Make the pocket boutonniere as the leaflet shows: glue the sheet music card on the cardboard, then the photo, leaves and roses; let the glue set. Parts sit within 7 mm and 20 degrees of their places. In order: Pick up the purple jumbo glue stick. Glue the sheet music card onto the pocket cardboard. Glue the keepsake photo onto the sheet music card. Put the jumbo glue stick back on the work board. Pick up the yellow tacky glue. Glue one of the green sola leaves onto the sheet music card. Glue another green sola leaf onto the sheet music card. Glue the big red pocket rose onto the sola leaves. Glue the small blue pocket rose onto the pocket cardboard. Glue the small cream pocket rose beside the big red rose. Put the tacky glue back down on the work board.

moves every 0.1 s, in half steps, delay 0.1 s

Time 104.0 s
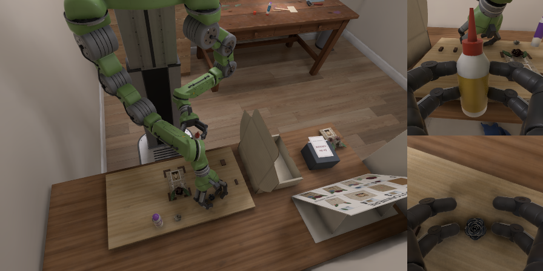C554 R521717324537580453421500439040t518472630i518528630m482528630r482472630e442676405 L501702386532517407405500468031t519521631i518474630m482475631r482523631e538681495

Li502513495m502511496r502492497
Rt500503500i500497500m500497500r500502500 Li502513495m502511496r502492497
Rt500509500i500492500m500492500r500508500 Li502513495m502511496r502492497
Rt500512500i500488500m500488500r500512500 Li502513495m502511496r502492497
Rt500500499i500498500m500498500r500502500 Li502513495m502511496r502492497
Rt500500499i500497498m500496498r500503498 Li502513495m502511496r502492497
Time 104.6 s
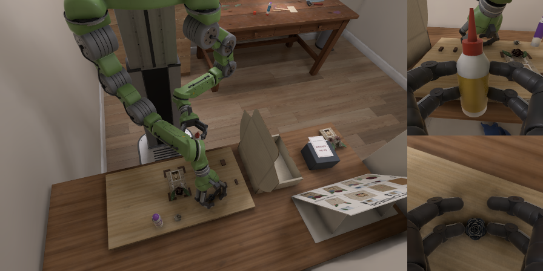C554 R521717324537580453421500439022t518481630i518520630m482521630r482480630e442676405 L501702386532517407405500468031t519521631i518474630m482475631r482523631e538681496

Rt500501499i500496497m500494497r500505497 Li502513495m502511496r502492497
Rt500503499m500494497r500506497 Li502513495m502511496r502492497
Rt500505499i500494498m500493498r500508498 Li502513495m502511496r502492497
Rm500493498 Li502513495m502511496r502492497
Li502513495m502511496r502492497
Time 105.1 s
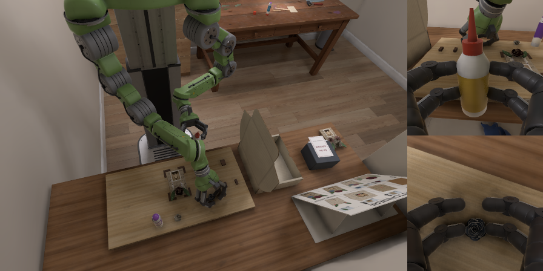C554 R521717324537580453421500439016t518483629i518515627m482520629r482480629e442676405 L501702386532517407405500468031t519521631i518474630m482475631r482523631e538682496

Li502513495m502511496r502492497
Rr500507497 Li502513495m502511496r502492497
Li502513495m502511496r502492497
Li502513495m502511496r502492497
Li502513495m502511496r502492497
Li502513495m502511496r502492497
Li502513495m502511496r502492497
Li502513495m502511496r502492497
Li502513495m502511496r502492497
Li502513495m502511496r502492497
Li502513495m502511496r502492497
Li502513495m502511496r502492497
Li502513495m502511496r502492497
Li502513495m502511496r502492497
Li502513495m502511496r502492497
Li502513495m502511496r502492497
Li502513495m502511496r502492497
Li502513495m502511496r502492497
Li502513495m502511496r502492497
Li502513495m502511496r502492497
Li502513495m502511496r502492497
Li502513495m502511496r502492497
Li502513495m502511496r502492497
Li502513495m502511496r502492497
Li502513495m502511496r502492497
Li502513495m502511496r502492497
Li502513495m502511496r502492497
Li502513495m502511496r502492497
Li502513495m502511496r502492497
Li502513495m502511496r502492497
Li502513495m502511496r502492497
Li502513495m502511496r502492497
Li502513495m502511496r502492497
Li502513495m502511496r502492497
Li502513495m502511496r502492497
Li502513495m502511496r502492497
Li502513495m502511496r502492497
Li502513495m502511496r502492497
Li502513495m502511496r502492497
Li502513495m502511496r502492497
Li502513495m502511496r502492497
Li502513495m502511496r502492497
Li502513495m502511496r502492497
Li502513495m502511496r502492497
Li502513495m502511496r502492497
Li502513495m502511496r502492497
R497494503 Li502513495m502511496r502492497
R496478512 Li502513495m502511496r502492497
R490460528500504500500 Li502513495m502511496r502492497
R479458558500508500500 Li502513495m502511496r502492497
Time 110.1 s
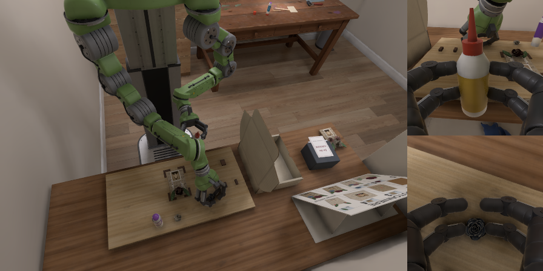C554 R521716324537580453421500439013t518485628i518513627m482520630r482480630e442676406 L501702386532517407405500468031t519521631i518474630m482475631r482523631e538682496

R466468583502510501500 Li502513495m502511496r502492497
R445478590502512501500 Li502513495m502511496r502492496
R429482578499514502500 Li502513495m502511496r502492496
R412492555502516501500 Li502513495m502511496r502492497
R399498529502516501500 Li502513495m502511496r502492497
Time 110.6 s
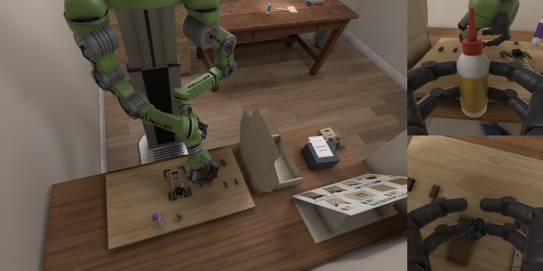C554 R511708342532580450416500446013t518485628i518513627m482520630r482480630e432680419 L501702386532517407405500468031t519521631i518474630m482475631r482522631e538681496

R396504495502514501500 Li502513495m502511496r502492497
R397510468499514502500 Li502513495m502511496r502492497
R406512444499514502500 Li502513495m502511496r502492497
R421512436500514500500 Li502513495m502511496r502492497
R451508455 Li502513495m502511496r502492497
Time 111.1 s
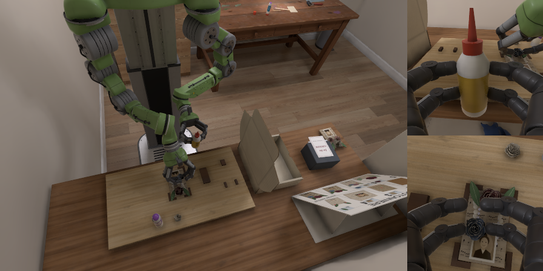C554 R486709340526580446410500457013t518485628i518513627m482520630r482480630e418684426 L501702386532517407405500468031t519521631i518474630m482475631r482522631e538681496

Li502513495m502511496r502492497
R497498500499502502500 Li502513495m502511496r502492497
Li502513495m502511496r502492497
Li502513495m502511496r502492497
Li502513495m502511496r502492497
